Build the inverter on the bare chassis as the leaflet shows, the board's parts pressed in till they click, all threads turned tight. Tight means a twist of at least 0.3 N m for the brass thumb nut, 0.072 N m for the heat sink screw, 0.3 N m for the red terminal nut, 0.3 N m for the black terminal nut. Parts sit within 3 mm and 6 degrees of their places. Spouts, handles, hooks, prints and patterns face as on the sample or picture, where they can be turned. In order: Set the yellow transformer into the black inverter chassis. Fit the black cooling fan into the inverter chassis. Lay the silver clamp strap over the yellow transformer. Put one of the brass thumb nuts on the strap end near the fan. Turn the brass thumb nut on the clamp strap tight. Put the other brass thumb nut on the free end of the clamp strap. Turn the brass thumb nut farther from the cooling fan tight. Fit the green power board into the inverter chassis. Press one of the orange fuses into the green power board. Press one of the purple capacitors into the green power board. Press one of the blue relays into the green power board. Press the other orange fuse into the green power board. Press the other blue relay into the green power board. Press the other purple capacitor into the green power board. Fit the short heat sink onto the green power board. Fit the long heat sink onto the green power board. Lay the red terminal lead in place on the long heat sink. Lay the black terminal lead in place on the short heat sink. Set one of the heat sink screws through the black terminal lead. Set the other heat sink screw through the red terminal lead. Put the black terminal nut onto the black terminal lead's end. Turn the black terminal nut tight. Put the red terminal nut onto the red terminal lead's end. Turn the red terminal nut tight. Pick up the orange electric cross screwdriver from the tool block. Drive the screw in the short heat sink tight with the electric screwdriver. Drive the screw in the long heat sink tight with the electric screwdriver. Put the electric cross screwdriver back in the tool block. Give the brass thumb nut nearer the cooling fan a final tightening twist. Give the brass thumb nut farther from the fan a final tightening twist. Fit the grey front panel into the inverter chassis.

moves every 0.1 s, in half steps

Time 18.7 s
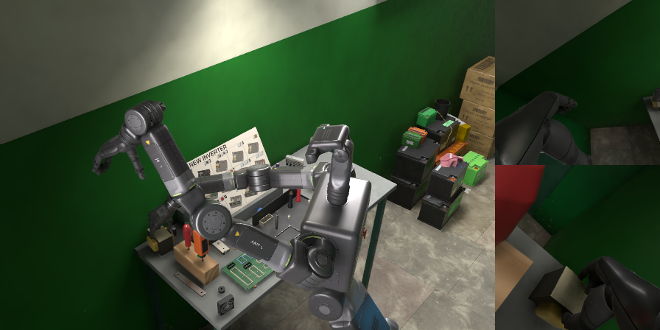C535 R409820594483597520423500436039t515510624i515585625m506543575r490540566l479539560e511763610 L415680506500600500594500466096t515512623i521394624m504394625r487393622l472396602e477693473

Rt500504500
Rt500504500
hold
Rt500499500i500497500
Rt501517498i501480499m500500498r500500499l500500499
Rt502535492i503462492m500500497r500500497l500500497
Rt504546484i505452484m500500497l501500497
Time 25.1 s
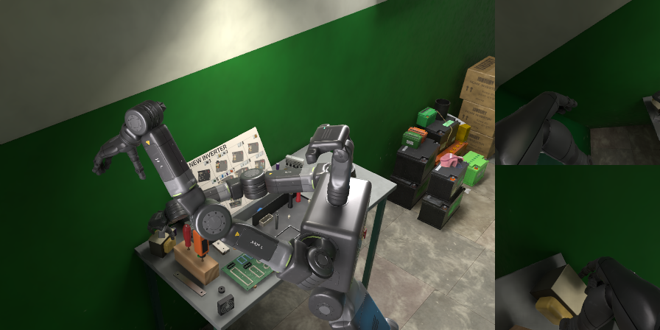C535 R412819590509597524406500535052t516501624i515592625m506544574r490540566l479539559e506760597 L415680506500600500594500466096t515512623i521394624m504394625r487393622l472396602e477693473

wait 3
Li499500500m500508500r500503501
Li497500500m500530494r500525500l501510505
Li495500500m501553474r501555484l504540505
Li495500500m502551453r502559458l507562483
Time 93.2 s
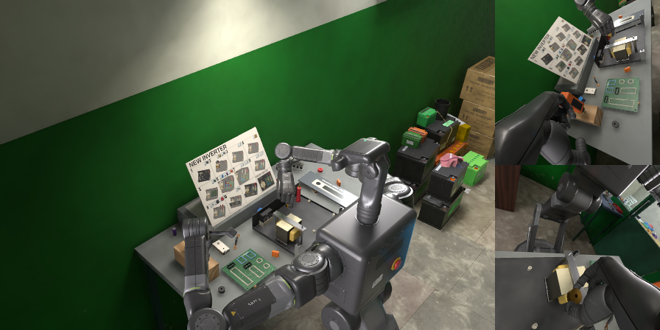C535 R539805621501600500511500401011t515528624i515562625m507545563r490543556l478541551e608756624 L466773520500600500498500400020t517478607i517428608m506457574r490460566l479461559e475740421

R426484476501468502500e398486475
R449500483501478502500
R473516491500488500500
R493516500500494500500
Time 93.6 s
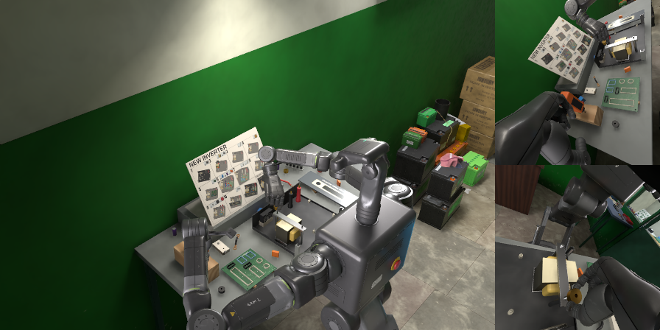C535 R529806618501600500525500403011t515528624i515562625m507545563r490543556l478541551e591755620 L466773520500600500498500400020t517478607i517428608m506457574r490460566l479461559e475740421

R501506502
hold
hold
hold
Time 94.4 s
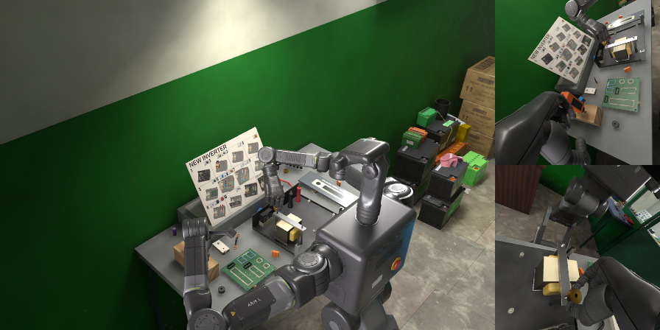C535 R529807618500600500526500403011t515528624i515562625m507545563r490543556l478541551e591756619 L466772520500600500498500400020t517478607i517428608m506457574r490460566l479461559e475740421

hold
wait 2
R503500498
R505502497502500503500
R506502498
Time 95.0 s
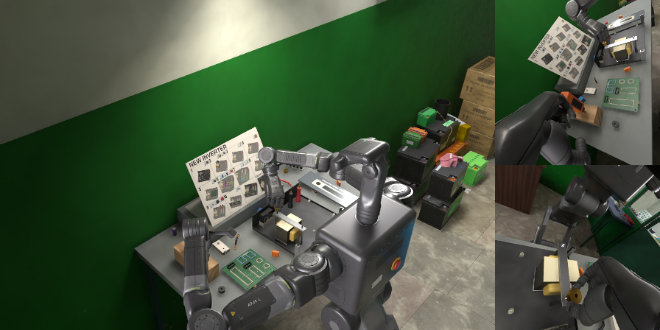C535 R529807618500600501526501403011t515528624i515562625m507545563r490543556l478541551e592756620 L466773520500600500498500400020t517478607i517428608m506457574r490460566l479461559e475740421

R506502498502500503500
R506504498502500503500
R503506498
R503508501
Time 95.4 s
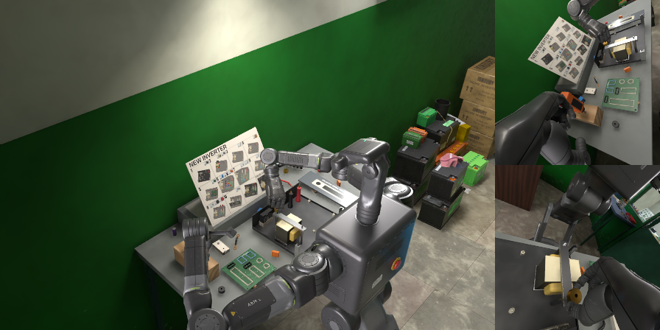C535 R530808618498600502526502403011t515528624i515562625m507545563r490543556l478541551e594757620 L466772520500600500498500400020t517478607i517428608m506457574r490460566l479461559e475740421

R503508501
R503510501
hold
R503502501
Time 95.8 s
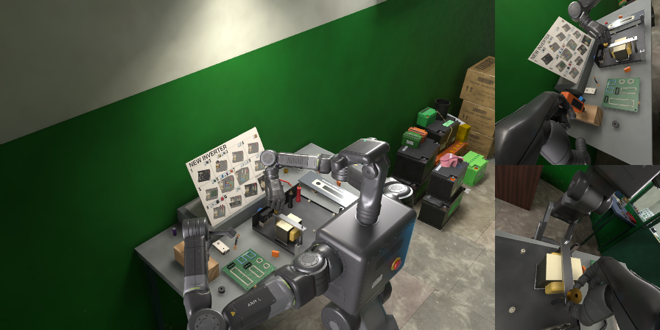C535 R529810618498600502526502403011t515528624i515562625m507545563r490543556l478541551e593758620 L466772520500600500498500400020t517478607i517428608m506457574r490460566l479461559e475740421

R503498501
hold
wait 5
R501498502497500499500
hold
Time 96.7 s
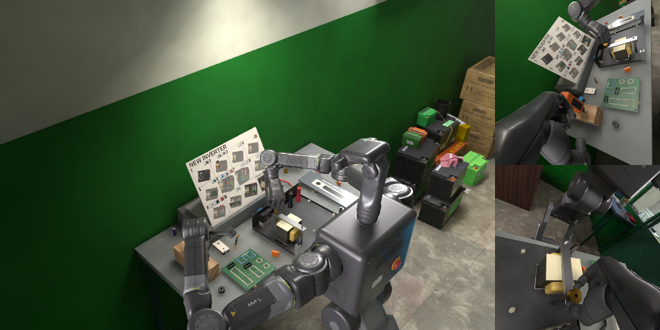C535 R530810618498600502526502403011t515528624i515562625m507545563r490543556l478541551e593758620 L466772520500600500498500400020t517478607i517428608m506457574r490460566l479461559e475740421

R501498502499500498500
R501498502499502498500
hold
R501498502500500500500
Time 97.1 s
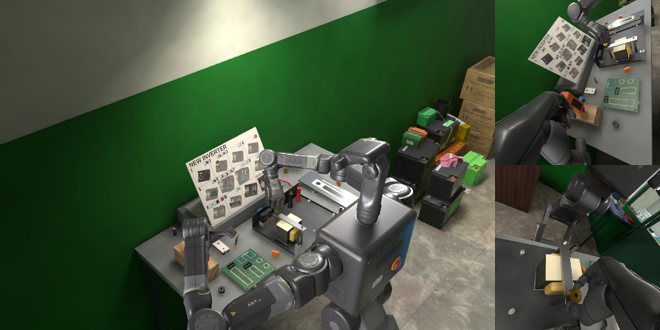C535 R529810618499600500525500403011t515528624i515563626m507545563r490543556l478541551e592758619 L466772520500600500498500400020t517478607i517428608m506457574r490460566l479461559e475740421

hold
hold
hold
Rt500515496i503485495e498484504
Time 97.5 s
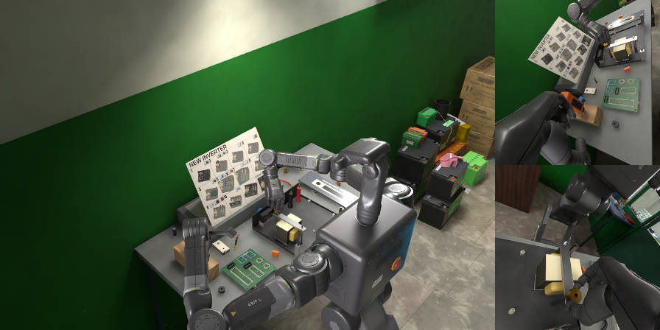C535 R529810618500600500526500403011t515528624i515563626m507545563r490543556l478541551e592758619 L466772520500600500498500400020t517478607i517428608m506457574r490460566l479461559e475740421

Re500466507
Re497460507
Re496460505
Re495458503
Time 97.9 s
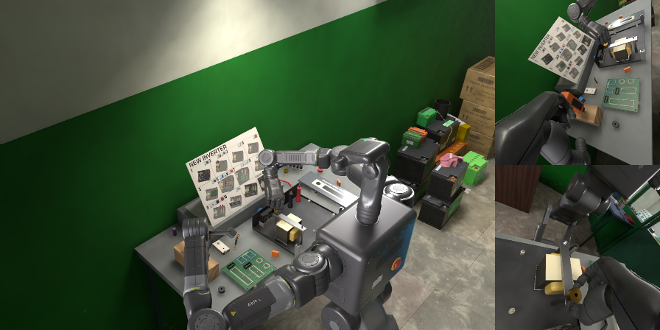C535 R529810618500600500526500403010t515529624i516563626m507545563r490543556l478541551e591750621 L466773520500600500498500400020t517478607i517428608m506457574r490460566l479461559e475740421

Re491458501
Re490464499
Re491460497
Re485462495
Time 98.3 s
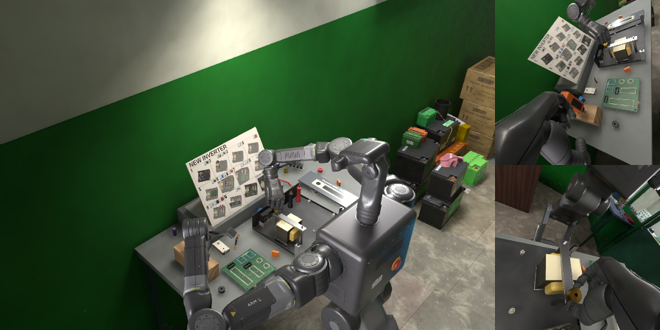C535 R529810618499600500525500403010t515529624i516563626m507545563r490543556l478541551e590742621 L466772520500600500498500400020t517478607i517428608m506457574r490460566l479461559e475740421

R503498501e488462493
R503500501500508500500e495470496
R503498501500524500500e520498509
R503498501500548500500
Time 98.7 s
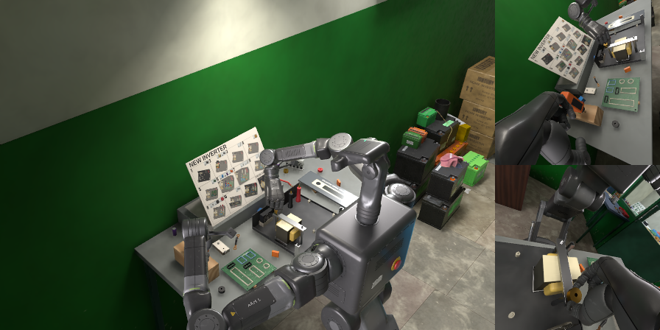C535 R529810618500600500513500401010t515529624i516563626m507545563r490543556l478541551e590737620 L466772520500600500498500400020t517478607i517428608m506457574r490460566l479461559e475740421

R504500502499578503500
R503500501499598503500
R504500502500608500500t503515496
R502500503500608500500e596490517
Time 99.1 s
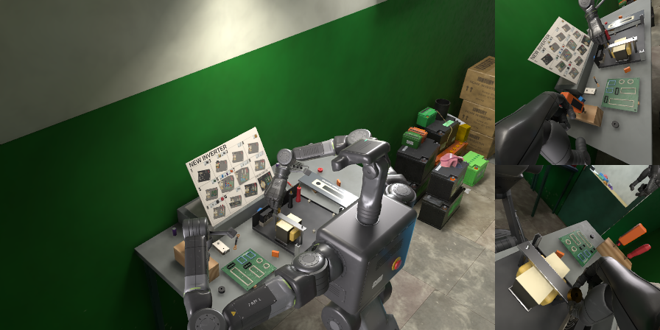C535 R529810618500600501453500412010t513529624i516564626m507545563r490543556l478541551e608736626 L466772520500600500498500400020t517478607i517428608m506457574r490460566l479461559e475740421

R502500503498606501500
R504498502499596503500e555454500
R504498502499568503500
R504500502501544502500
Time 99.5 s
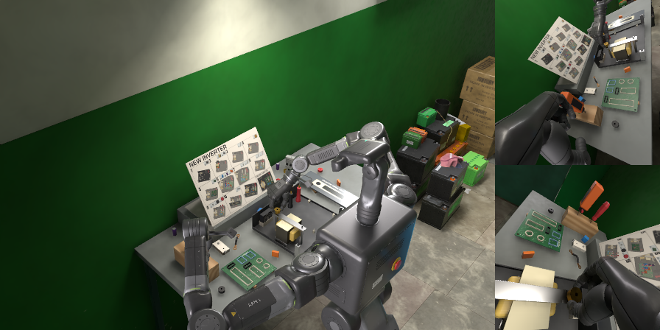C535 R529810618499600500407499463010t515530624i516564626m507545563r490543556l478541551e620728627 L466772520500600500498500400020t517478607i517428608m506457574r490460566l479461559e475740421

R504500502500532500500
R504500502500530500500
R503500501500530500500t503514496e470438483
R504500502502532499500e463434479
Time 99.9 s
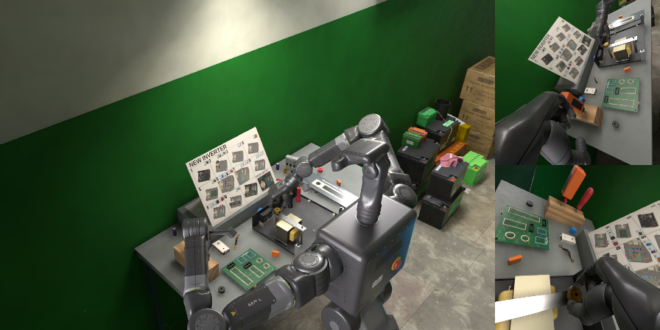C535 R529810618499600500401499485010t515530624i516564626m507545563r490543556l478541551e617718625 L466772520500600500498500400020t517478607i517428608m506457574r490460566l479461559e475740421

R504500502502530499500e472452482
R506500501499528498500e490480492
R506500501499526498500e499496498
R506500501500526500500
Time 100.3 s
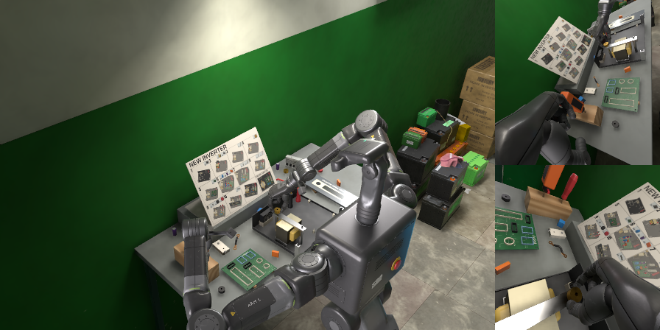C535 R529810618499600500400499505010t515530624i516564626m507545563r490543556l478541551e614712622 L466773520500600500498500400020t517478607i517428608m506457574r490460566l479461559e475740422

R506500501500526500500
R506500501500526500500
R506500501500526500500e526546514
R504500502500526500500
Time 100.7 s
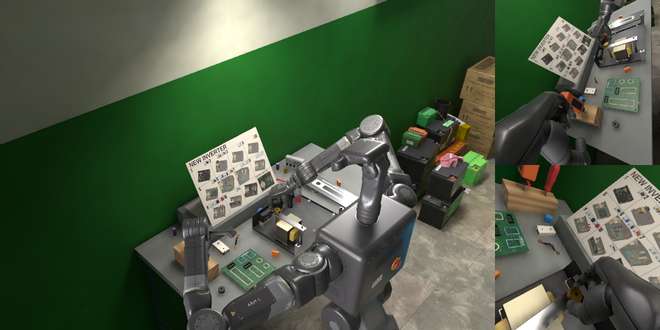C535 R529810618499600500403499523010t516530624i516564626m507545563r490543556l478541551e619720625 L466772520500600500498500400020t517478607i517428608m506457574r490460566l479461559e475740422

R504500502500528500500e513540509
R506500501501552497500e504550509
R506500501499582498500
R504500502500602500500e442530499
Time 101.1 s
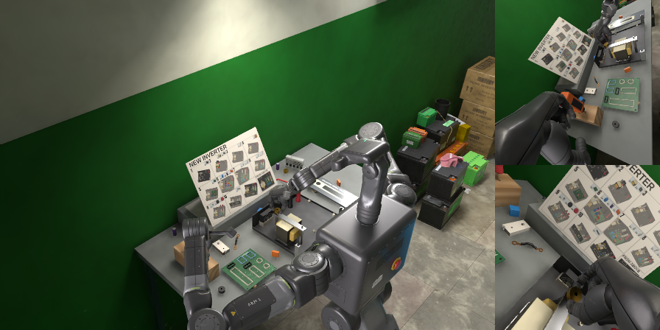C535 R529810618499600499417500556010t516530624i516564626m507545563r490543556l478541551e619729627 L466772520500600500498500400020t517478607i517428608m506457574r490460566l479461559e475740421

R503500501500608500500
R504500500500608500500e410514486
R503500501500610500500
R504500502499608498500e406514472
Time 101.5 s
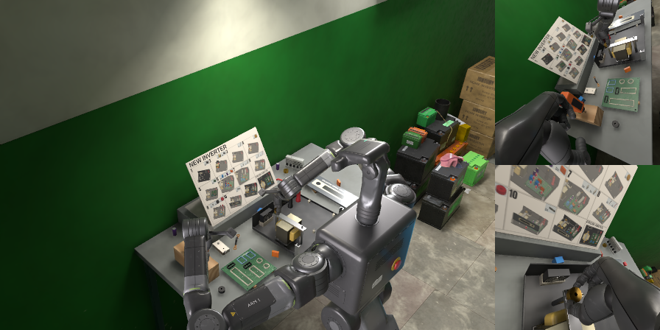C535 R529810618499600500493500600010t517529624i516564626m507545563r490543556l478541551e601733624 L466772520500600500498500400020t517478607i517428608m506457574r490460566l479461559e475740422

R506500501499608498500e412510471
R504500500499608498500
R504500500499606498500e437526472
R504500500500606500500e443506470
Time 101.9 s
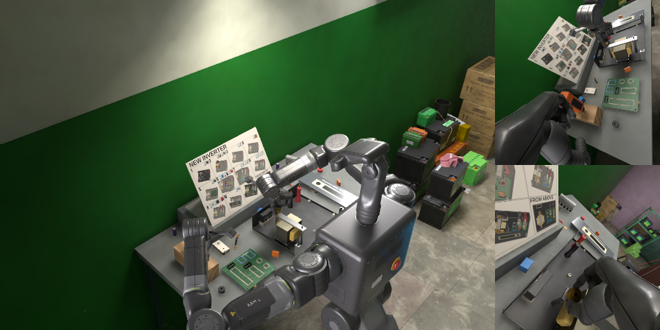C535 R529810618499600500567501574010t517529624i516563626m507545563r490543556l478541551e585736618 L466773520500600500498500400020t517478607i517428608m506457574r490460566l479461559e475740422

R504500500500604500500e443480467
R504498500500586500500e457478473
R503500498499558498500e460458467
R504500500498542501500e458438460
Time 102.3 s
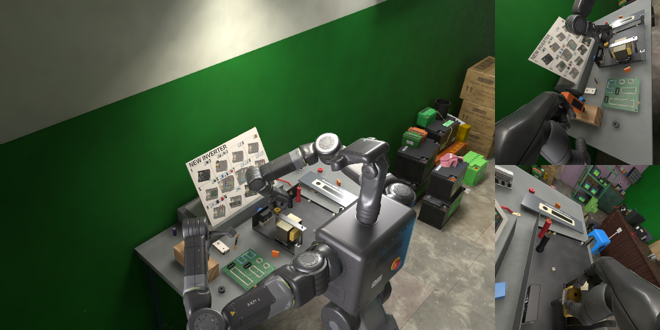C535 R529810618500600500595500530010t517529624i516563625m507545563r490543556l478541551e575731612 L466772520500600500498500400020t517478607i517428608m506457574r490460566l479461559e475740422

R503498501501524502500e470452467
R503498501500510500500
hold
hold
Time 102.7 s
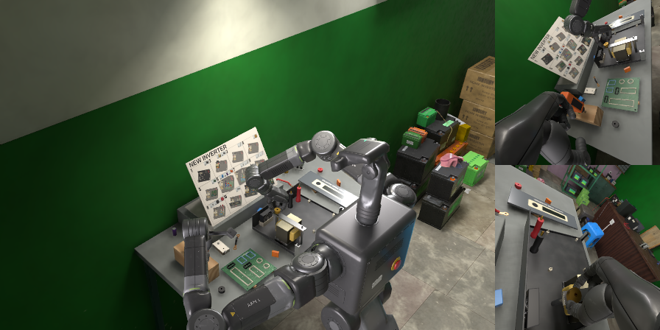C535 R529810618500600500598500519010t517529624i516563625m507545563r490543556l478541551e572725608 L466772520500600500498500400020t517478607i517428608m506457574r490460566l479461559e475740422

R503498501501498502500t501513496i501487496
R504500500501496502500t500505499i500494499
R503500498500488500500t500499500i500501500
R502498499500474500500t500499500e509510511
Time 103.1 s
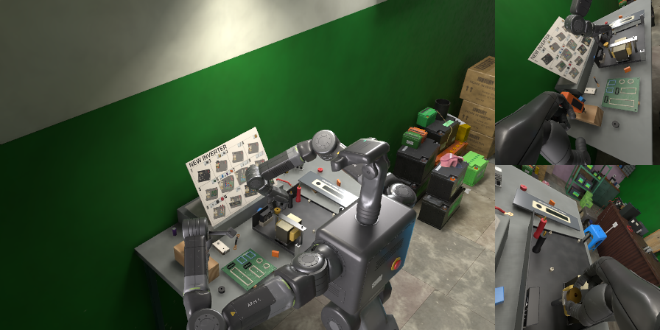C535 R529810618500600501597500526013t517527624i516564626m507545563r490543556l478541551e572725608 L466772520500600500498500400020t517478607i517428608m506457574r490460566l479461559e475740422

R502500499500442500500t500499500i501502500e527514523
R503500501500410500500t500498500i501502500e541506531
R503498501500394500500t500496500i500503500
R503496501501394502500t500496500i500503500
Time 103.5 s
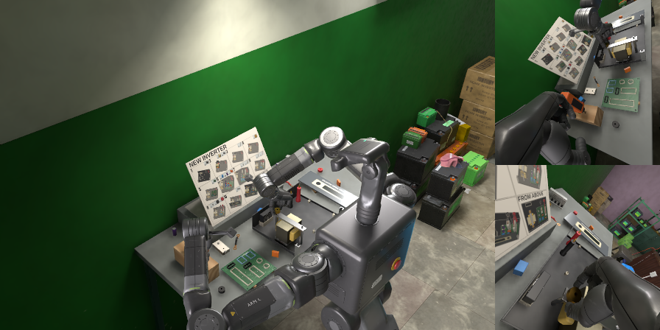C535 R529810618500600500568500573016t517525624i517567626m507545563r490543556l478541551e579725613 L466772520500600500498500400020t517478607i517428608m506457574r490460566l479461559e475740422

R503498501500392500500t499499500m500499503r500499502l500499501e557484530
R502496499500392500500i499502500m500499507r500497503l501497503
R502498499501392502500t499501500m500498507r500498506l500498505e580502536
R503498501501394502500m500499507r500499504e593512538
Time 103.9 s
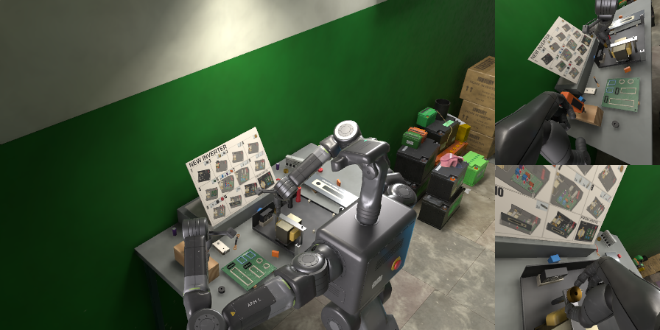C535 R529811618500600500484500599018t516524624i516570626m507543570r490540560l478539555e594723620 L466773520500600500498500400020t517478607i517428608m506457574r490460566l479461559e475740422

R503500501501392502500t499500500m499500505l500500502e604522536
R503498501501392502500r500500502l501500502e609526530
R503498501500392500500
R504498502500396500500r500500502
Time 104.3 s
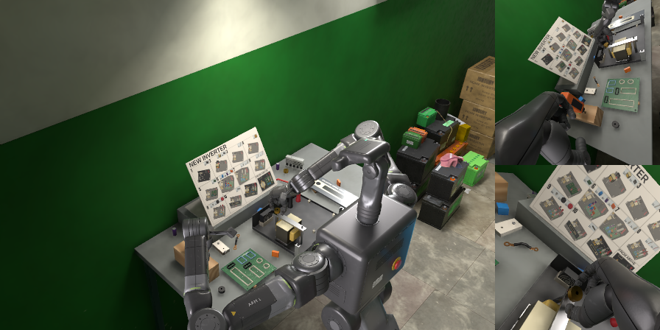C535 R529810617500600500418500557018t515523624i516570626m506543573r490540563l479539557e615726626 L466772520500600500498500400020t517478607i517428608m506457574r490460566l479461559e475740421

R502498503501418502500m500500501r500500502l500500502
R500498504499442503500r500500502
R501500502498452501500r500500502
R501500502499454498500l500500501
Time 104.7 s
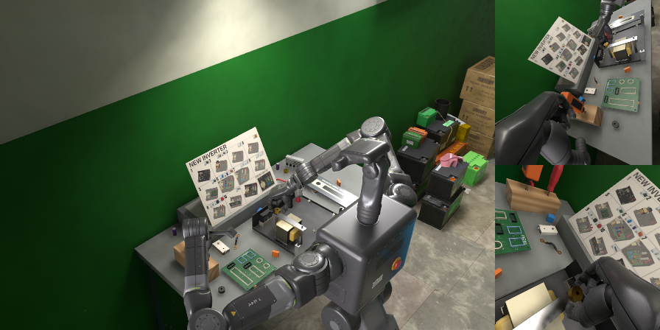C535 R530811617500600500401500515018t515523624i516570626m506543574r490540565l478539559e620722626 L466772520500600500498500400020t517478607i517428608m506457574r490460566l479461559e475740421

R502498503500458500500r500500501
R500496504501462502500e496494498
R501498502501464502500
R503500501500464500500
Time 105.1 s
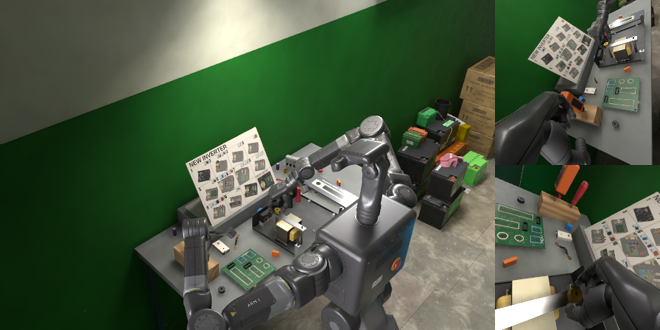C535 R529810618499600500401499487018t515523624i516570626m506543574r490540566l478539560e619721625 L466773520500600500498500400020t517478607i517428608m506457574r490460566l479461559e475741421

R503498501500464500500
R503498501500464500500
R502498499500460500500
R502498499500442500500
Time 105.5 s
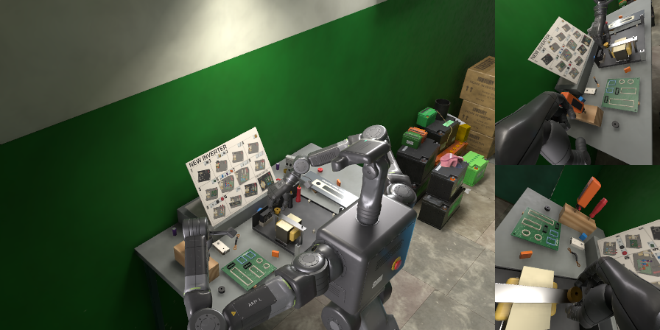C535 R529810618500600500407500464018t515523624i516570626m506543574r490540566l478539560e622732627 L466772520500600500498500400020t517478607i517428608m506457574r490460566l479461559e475740422

R502500499500424500500
R502500499501410502500e448538497
R501500502501402502500
R500498500502394499500
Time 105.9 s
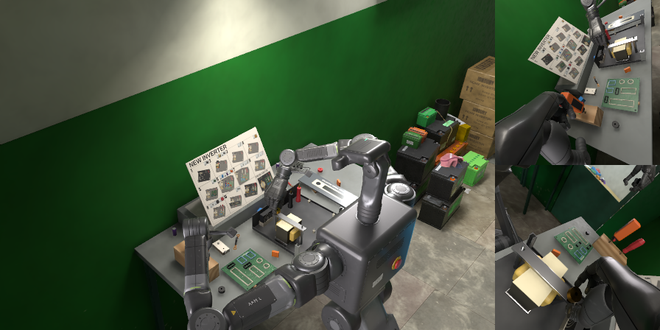C535 R529810618499600500455500411018t515523624i516570626m506543574r490540566l478539560e612741627 L466772520500600500498500400020t517478607i517428608m506457574r490460566l479461559e475740421

R502500499502390499500e395516477
R502498499502392499500
R503498501502392499500e400502462
R504498500502390499500
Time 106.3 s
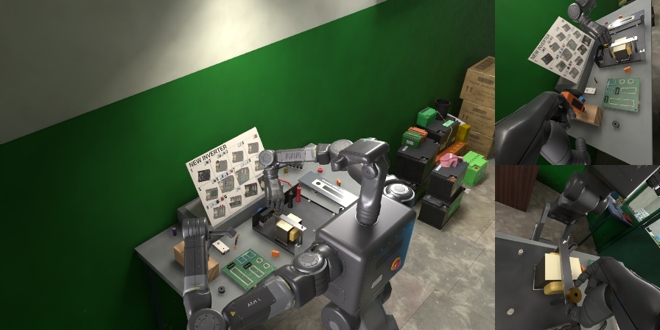C535 R529811618499600499524500403018t515523624i516570626m506543574r490540566l478539560e591744621 L466772520500600500498500400020t517478607i517428608m506457574r490460566l479461559e475740422

R503498501504390500500
R504498502504402500500e439488468
R505496504503424498500
R504498502502450499500
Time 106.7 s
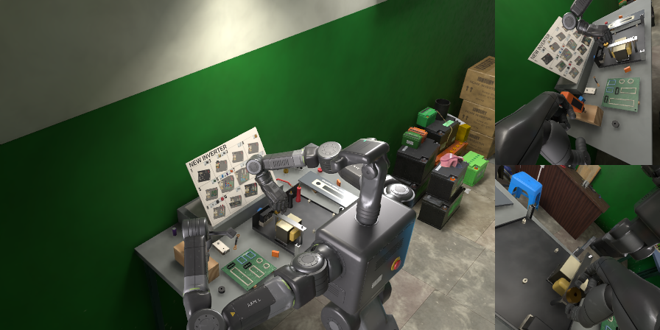C535 R529810618499600499583500445018t515523624i516570626m506543574r490540566l478539560e579742615 L466773520500600500498500400020t517478607i517428608m506457574r490460566l479461559e475740421

R503500501502478499500
hold
R504498502
hold
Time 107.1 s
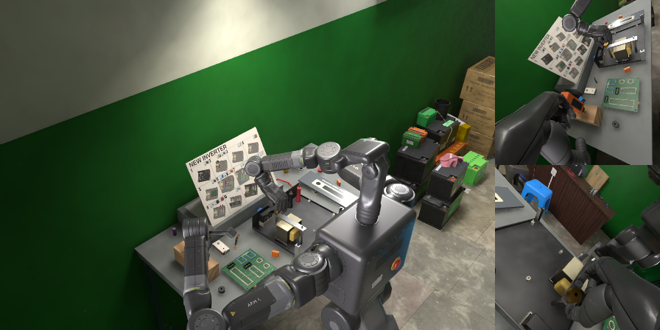C535 R529810618500600500586500449018t515523624i516570626m506543574r490540566l478539560e577742614 L466772520500600500498500400020t517478607i517428608m506457574r490460566l479461559e475740422

hold
Rt500503500i500496500
Rt500505500i500494500
Rt500505500i500493500
R503498501501502502500t500505500i500493500
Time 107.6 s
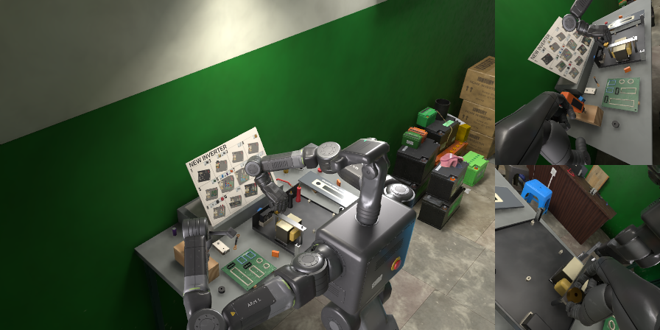C535 R529810618500600500586500449013t515527624i516566626m506543574r490540566l478539560e577742614 L466772520500600500498500400020t517478607i517428608m506457574r490460566l479461559e475740422

R502498499500504500500t500499500i500493500
R502498499500508500500t500505499i500493498m500500499
R502500499500522500500t501512497i502487496m500500497r500500497l501501498
R503498501499542503500t501517495i502484494
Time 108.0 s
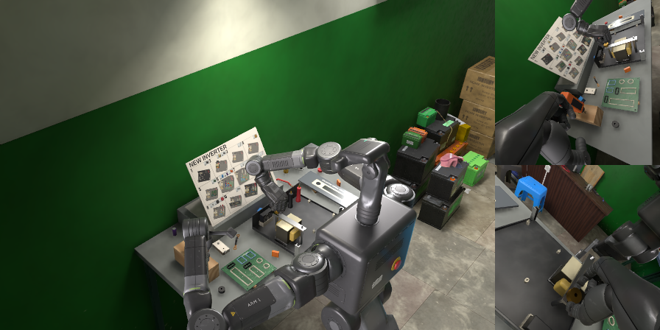C535 R529810618500600500581500442011t515528625i515563626m506543573r490540565l478539559e578743614 L466772520500600500498500400020t517478607i517428608m506457574r490460566l479461559e475740422

R503498501499570503500m500500497r500500497l501501497e530502521
R503498501500594500500t502516495i502484494m500500497r500500497
R503498501500604500500m500500497r500500497l500500498
R503498501498606501500t502515496m500500497r500500497l500500498e589504538
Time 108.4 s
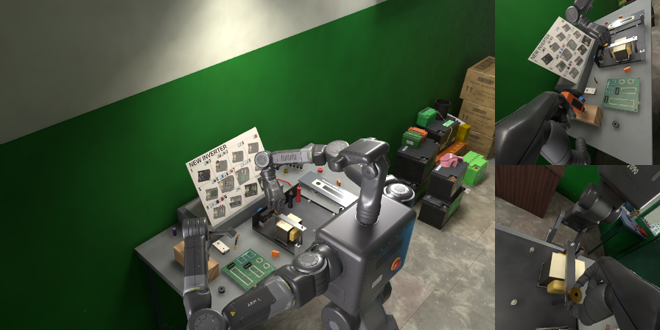C535 R529811618500600501531501405010t514529624i515563626m506544569r490540561l479540556e589744620 L466773520500600500498500400020t517478607i517428608m506457574r490460566l479461559e475740422

R503498501498606501500e596494536
R503498501499608503500m500500497r500501497l500501498
R503498501499608503500e606484525
R504498502499604503500m500500497r500501498l500501498
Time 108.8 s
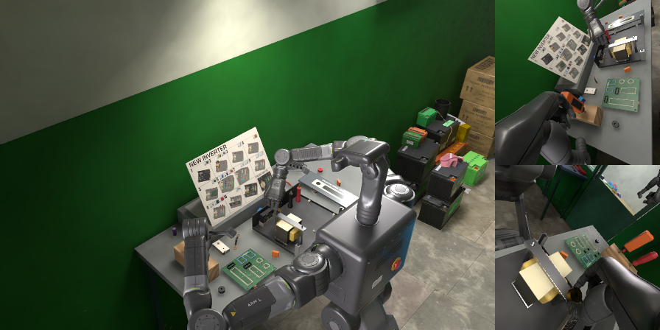C535 R529811618500600500454500411010t514529624i515563626m506544566r490541558l478541553e610742627 L466772520500600500498500400020t517478607i517428608m506457574r490460566l479461559e475741421

R504498502498598501500e579468509
R506498501500592500500m500501498r499501498l500501498
R504498500501576502500
R503498501501556502500e517450496
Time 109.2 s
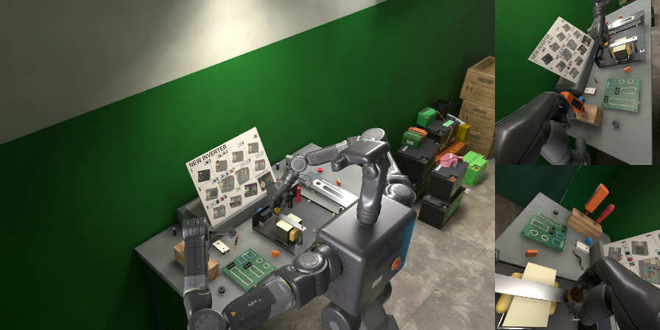C535 R529811618500600500409500459010t514529624i515564626m506545564r490542556l478542551e622734627 L466772520500600500498500400020t517478607i517428608m506457574r490460566l479461559e475740421

R503498501501544502500
R503498501500540500500
R504498500500538500500
R504498500500538500500e481448489
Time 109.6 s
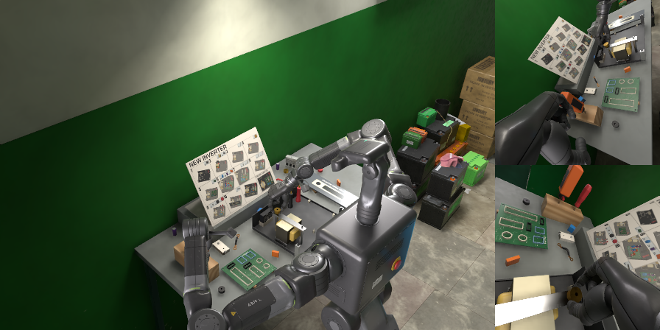C535 R529811618499600500401499489010t514529624i515564626m506545564r490542556l478542551e620723626 L466772520500600500498500400020t517478607i517428608m506457574r490460566l479461559e475740421

R504498500500540500500e492480495
R504500500500540500500
R504498500500542500500e520540509
R504498500500542500500e521556510
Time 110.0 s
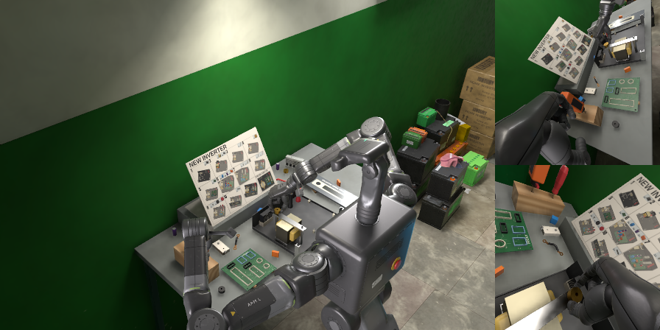C535 R529811618499600500401499514010t514530624i515564626m506545564r490542556l478542551e621724626 L466773520500600500498500400020t517478607i517428608m506457574r490460566l479461559e475740422

R504498500500544500500e515556509
R504498500500564500500e494552506
R506500501500588500500
R504498500500600500500
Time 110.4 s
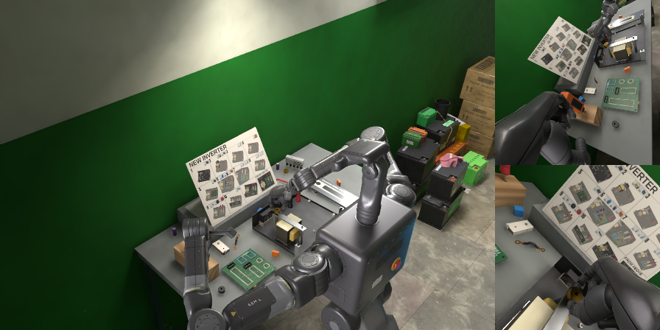C535 R529811618499600500415499553010t514530624i515564626m506545564r490542556l478542551e620735627 L466773520500600500498500400020t517478607i517428608m506457574r490460566l479461559e475741422

R504498500499606498500e416518492
R504498500499608498500
R504498500499610498500e403514479
R504498500500608500500e410508475
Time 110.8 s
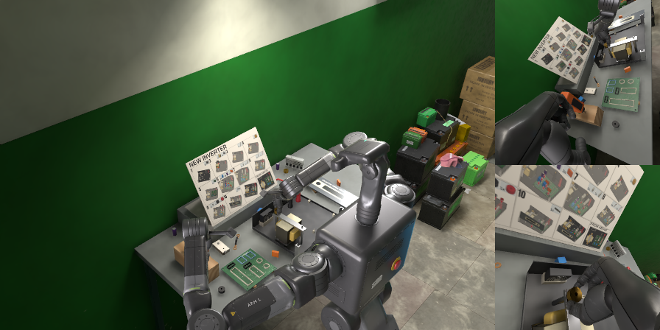C535 R529811618499600500477500597010t515529624i515564626m506545564r490542556l478542551e602738625 L466772520500600500498500400020t517478607i517428608m506457574r490460566l479461559e475740422

R504498500500608500500
R504498500499608498500e429520472
R504500500499606498500e429492467
R503498498499606498500e431464463
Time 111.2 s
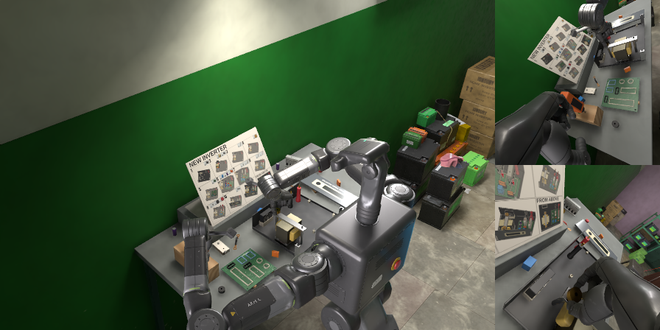C535 R529811618499600500562501578010t515529624i515563625m506545564r490542556l478542551e586740619 L466773520500600500498500400020t517478607i517428608m506457574r490460566l479461559e475740422

R503498498500606500500e437456462 Le500500500
R503498498500584500500e456468471
R504500495499552498500e466458469
R505500497497532499500e460436459
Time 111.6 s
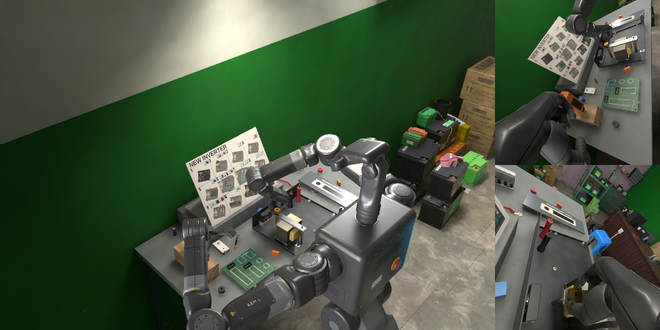C535 R529811618500600500596500529010t515529624i515563625m506545564r490542556l478542551e575731612 L466773520500600500498500400020t517478607i517428608m506457574r490460566l479461559e475741422

R504498500498526501500e465442461
R503496501501516502500
R503498501500506500500
hold
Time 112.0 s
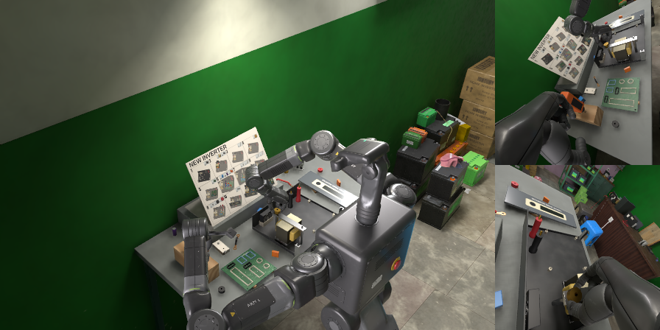C535 R529811618499600501599501516010t515529624i515563625m506545564r490542556l478542551e570724607 L466773520500600500498500400020t517478607i517428608m506457574r490460566l479461559e475740422

hold
R503498498t501511497i502488496m500500499r500501500
R503498498500496500500t501504499i501496499m500500499
R503498498500488500500t500499500i500501500m500500501r500499500
